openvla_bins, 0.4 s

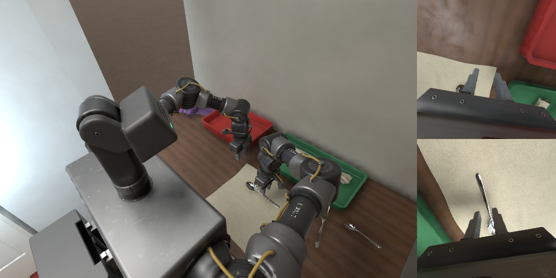R 259 227 1001, 9 72 69, -76 50 -42, 26. L 166 85 1123, 11 71 70, 73 -54 43, 34. Base. Camera 1755, -9 -72 -68

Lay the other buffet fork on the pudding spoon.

159 142 106 133 165 162 67 128 128 128 128 128 128 80 128 128 128
